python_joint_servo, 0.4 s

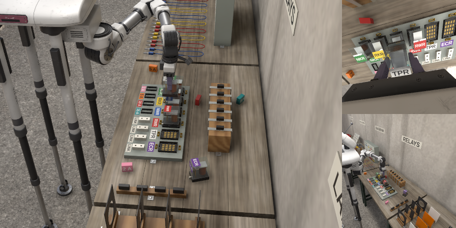R joints -60 105 76 134 69 89 104, 561 -61 186, -1 -1 -100, -1 -100 1, 50. Torso joints 672. Base. Camera 730 -1653 1312, -8 77 -63, 100 10 -1
arm.servo_j([-1.046, 1.826, 1.328, 2.344, 1.212, 1.555, 1.820])
arm.gripper.move(0.050)
torso.move(0.672)
base.move(0.000, 0.000, 0.000)

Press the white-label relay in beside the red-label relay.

arm.servo_j([-0.715, 1.883, 1.405, 2.227, 1.216, 1.500, 1.612])
arm.gripper.move(0.040)
